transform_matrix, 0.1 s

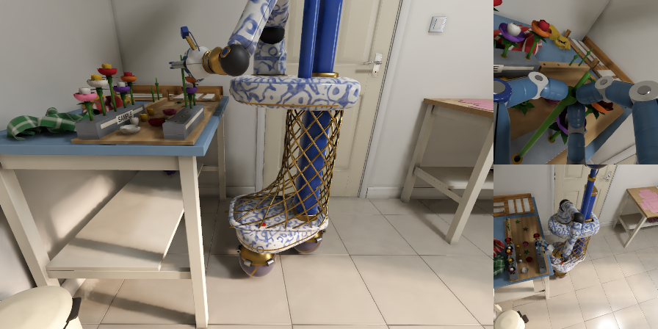R 365 288 1007, 69 -72 -5, -72 -69 7, 11, tips 0 -17 132, 8 5 132, -12 7 133. Base. Camera 167 1120 1015, -1 -92 -39, -100 1 1
matrix: 0.084 -0.720 0.689 0.365 0.017 -0.690 -0.724 0.288 0.996 0.072 -0.046 1.007; gripper: 0.011; thumb: 0.000 -0.017 0.132; index: 0.008 0.005 0.132; middle: -0.012 0.007 0.133
base: 0.000 0.000 0.000

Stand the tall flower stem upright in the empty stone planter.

matrix: 0.083 -0.721 0.688 0.365 0.015 -0.690 -0.724 0.287 0.996 0.070 -0.046 1.000; gripper: 0.000; thumb: 0.000 -0.012 0.130; index: 0.006 0.004 0.131; middle: -0.006 0.001 0.128
